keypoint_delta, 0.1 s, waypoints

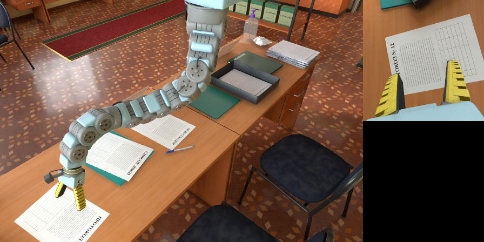R -426 886 566, -20 91 -36, -87 0 49, 88. Base. Camera 1712, -1 65 76, 100 1 0

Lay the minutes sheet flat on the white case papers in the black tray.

R488534465497500503504500498
